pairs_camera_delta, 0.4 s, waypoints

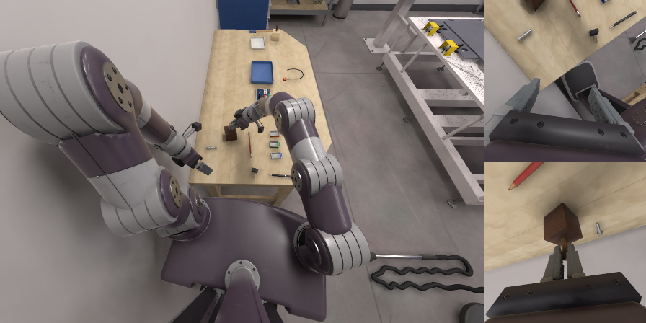R -50 -182 878, -62 18 77, -31 84 -45, 12. L -159 6 657, 25 35 90, 69 59 -42, 94. Camera 792, 0 -46 -89

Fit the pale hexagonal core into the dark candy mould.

R: position x=+0 y=+2 z=+4 rotation rx=-0.1 ry=+0.4 rz=-0.2 grip=+18 | L: position x=+0 y=-1 z=+1
